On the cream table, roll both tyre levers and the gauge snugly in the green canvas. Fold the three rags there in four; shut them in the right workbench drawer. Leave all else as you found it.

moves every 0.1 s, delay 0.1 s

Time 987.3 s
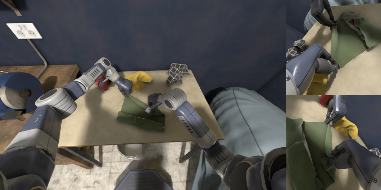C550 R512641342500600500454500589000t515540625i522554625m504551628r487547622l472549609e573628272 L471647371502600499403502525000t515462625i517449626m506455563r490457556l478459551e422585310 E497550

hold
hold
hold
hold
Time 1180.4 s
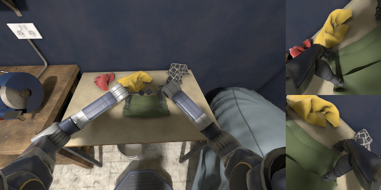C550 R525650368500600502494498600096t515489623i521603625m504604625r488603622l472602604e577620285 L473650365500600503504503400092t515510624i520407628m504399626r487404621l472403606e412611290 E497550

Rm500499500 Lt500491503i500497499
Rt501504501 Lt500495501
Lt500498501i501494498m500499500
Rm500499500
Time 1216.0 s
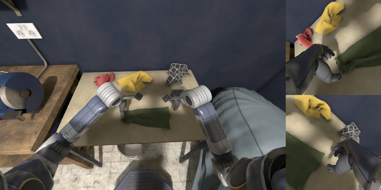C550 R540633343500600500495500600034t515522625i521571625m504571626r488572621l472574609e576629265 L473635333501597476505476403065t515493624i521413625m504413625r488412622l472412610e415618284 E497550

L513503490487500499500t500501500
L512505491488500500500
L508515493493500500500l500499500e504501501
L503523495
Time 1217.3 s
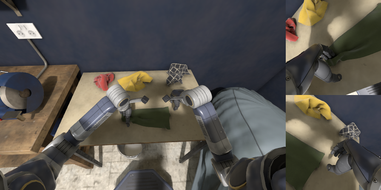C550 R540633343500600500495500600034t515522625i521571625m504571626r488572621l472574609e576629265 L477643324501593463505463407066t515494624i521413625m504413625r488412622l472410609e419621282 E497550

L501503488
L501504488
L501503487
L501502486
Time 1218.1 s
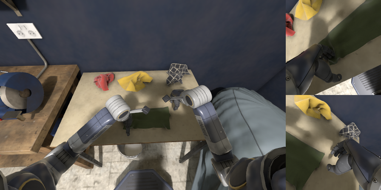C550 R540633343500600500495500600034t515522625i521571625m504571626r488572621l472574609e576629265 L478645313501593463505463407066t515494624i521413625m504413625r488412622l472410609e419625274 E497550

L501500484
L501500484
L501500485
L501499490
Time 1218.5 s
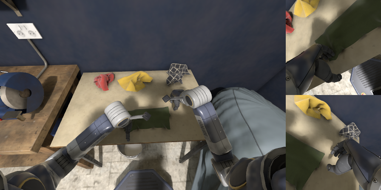C550 R540633343500600500495500600034t515522625i521571625m504571626r488572621l472574609e576629265 L479645306501593463505463407067t515494624i521413625m504412625r488412622l472410609e419628270 E497550

hold
hold
hold
hold
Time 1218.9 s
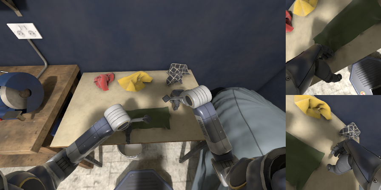C550 R540633343500600500495500600034t515522625i521571625m504571626r488572621l472574609e576629265 L479645305501593463505463407067t515494624i521413625m504412625r488412622l472410609e420628270 E497550

R498500499t500493500i500508500m500507500r500508500l500507500 L499494501504500500500t500502500i500498500m500498500r500498500l500498499
R497500499t500484500i500516500m500516500r500514501l500516500 L498488502508500500500
R496501499t500483500i500517500m500517500r500515501l501513500 L498485502509500500500
R496501499r500511500 L497486505509500500500l500499500
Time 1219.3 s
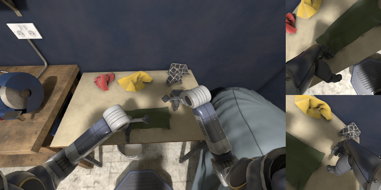C550 R540633343500600500495500600054t515512625i521582626m504582626r488582622l472586610e576629266 L478642307501595470505470405070t515495624i521411625m504411625r487411622l472409608e419627270 E497550

R496501499l500503499 L495490516508500500500l500501501
R495502499 L492494527508500500500l500501500e490492508
R495502500 L491496532508500501500
R495502499 L491496532508500501500l500499500
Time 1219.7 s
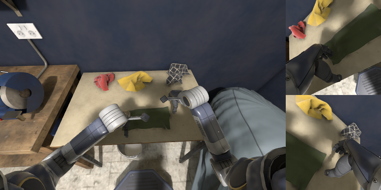C550 R537634343500600500495500600070t515504625i521589625m504589626r488590622l472590609e575629266 L476638318501599483505483402070t515496624i521411625m504411625r487410622l472410608e415624274 E497550

R495501499 L491496532508500500500l500501501
R495501498 L490496532509500500500l501501501
R495501499 L490496532509500500500l501500500e491493504
R495502499 L491496530508500500500l500499500
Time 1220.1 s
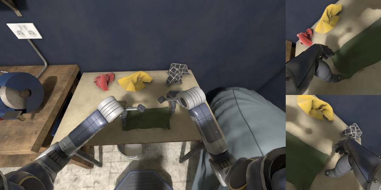C550 R536635343500600500495500600070t515504625i521589625m504589626r488590622l472591609e574630266 L472637331500600494505494400070t515496624i521411625m504411625r487410622l473410609e412622276 E497550

R497501499 L495498518505500500500
hold
L500499499
hold
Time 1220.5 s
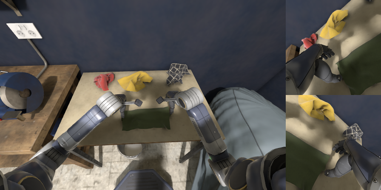C550 R535636343500600500495500600070t515504625i521589625m504589626r488590622l472591609e574630266 L470636338500600500505500400070t515496624i521411625m504410625r487410622l472409609e411621276 E497550

hold
hold
R498508499t500498500i500503500m500502500r500503500l500503499 L503508498t500503500i500497500m500498500r500497500l500497499
R495516498 L505516498
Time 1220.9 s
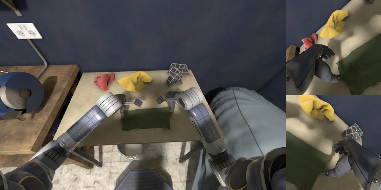C550 R534637343500600500495500600071t515504625i521590626m504590626r488590622l472591609e574630265 L471637338500600500505500400071t515496624i521410625m504410625r487410622l472408608e412622275 E497550

R494519498i500502500 L505518498t500502500i500498500r500498500
R495518498 L505517498
R497515499 L503515498
R499513499 L501513498
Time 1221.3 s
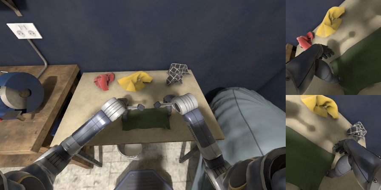C550 R532645343500600500495500600074t515502625i521592626m504591626r488592622l472593608e569633259 L473645337500600500505500400075t515498624i521408625m504409625r487408622l472406608e413624271 E497550

R500512499e496502491 L500512499e499502494
R500510499 L500510499e498501496
R500506499 L500506499
hold
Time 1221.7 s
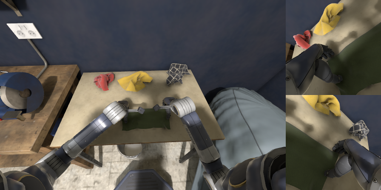C550 R532649343500600500495500600074t515502625i521592626m504591626r488592622l472593608e567634256 L473649337500600500505500400075t515498624i521408625m504409625r487408622l472406607e413625269 E497550

hold
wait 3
R499501499 L500501499
R498502499 L499501500
L499501500
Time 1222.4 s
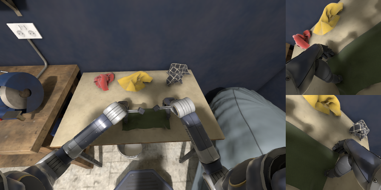C550 R532649343500600500495500600074t515502625i521592626m504591625r488592622l472593608e567634256 L473650338500600500505500400075t515498624i521408625m504409625r487408622l472406607e413626269 E497550

hold
Rm501501500
L500500499m500499501
hold
Rt500503500i500496500m500495500r500495500l500495501 Lt500495500i500505500m500505501r500505500l500504502
Lm500505500
Ri500496500r500495500l500496501 Lt500495500i500505500r500505500
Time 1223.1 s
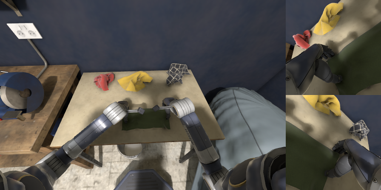C550 R532649343500600500495500600070t515503625i521589626m504589625r488589622l472589609e567634256 L473650338500600500505500400069t515495624i521412625m504411626r487411622l472409609e413626269 E497550

Rt500503500i500496500m500495500r500495500l500494500 Lt500495500i500505500m500505500r500505500l500506501
R500500499i500496500m500495500r500495500l500494500 Lt500495500i500505500m500505500r500505500
Rt500503500i500495500m500495500r500495500l500495500 Lt500495500i500505500m500505500r500505500l500505500
Rt500503500i500495500m500495500r500495500l500494500 Lt500495500i500505500m500505500r500505500l500503500
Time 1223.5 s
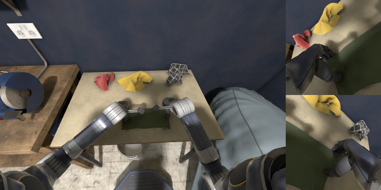C550 R532649343500600500495500600063t515506625i521584625m504584625r488582622l472582609e567634256 L473650338500600500505500400058t515490624i521418625m504416625r488418622l472416610e413626269 E497550

Rt500503500i500495500m500495500r500495500l500494500 Li500505500m500505500r500505500l500503500
Rt500504500i500495500m500495500r500495500l500495500 Lt500496500i500505500m500505500r500505500l500504500
Rt500504500i500495500m500495500r500495500l500494500 Lt500496500i500505500m500505500r500505500
Rt500504500i500495500m500495500r500495500l500494500 L500501499t500496500i500505500m500505500r500505500l500503500
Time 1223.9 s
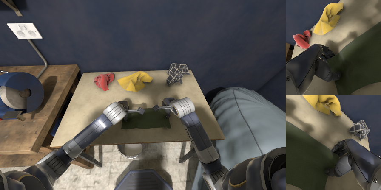C550 R532649343500600500495500600055t515509625i521580626m504578625r488577622l472576609e567634256 L473650338500600500505500400050t515487624i521423625m504420625r488423622l472420610e413626269 E497550

Rt500504500i500495500m500495500r500495500l500494500 Lt500496500i500505500m500505500r500505500l500503500
Rt500505500i500495500m500495500r500495500l500495500 Lt500495500i500505500m500505500r500505500l500504500
Rt500505500i500495500m500495500r500495500l500495500 Li500505500m500505500r500505500
R500500499t500505500i500494500m500495500r500495500l500495500 Lt500495500i500505500m500505500r500505500l500504500
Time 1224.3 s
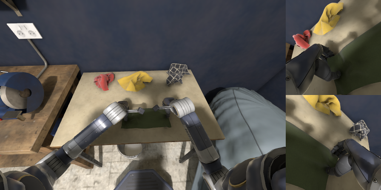C550 R532649343500600500495500600045t515513625i521575626m504572625r488571622l472568609e567634256 L473650338500600500505500400042t515483624i521427626m504427625r488429622l472424610e413626269 E497550

Rt500506500i500494500m500495500r500495500l500495500 L500500499t500495500i500506500m500505500r500505500l500504500
Rt500506500i500494500m500495500r500495500l500495500 Lt500495500i500506500m500505500r500505500l500504500
Rt500507500i500494500m500495500r500495500l500495500 L500501499t500495500i500506500m500505500r500505500l500504500
Rt500507500i500493500m500495500r500495500l501495500 Lt500495500i500507500m500505500r500505500l500505500
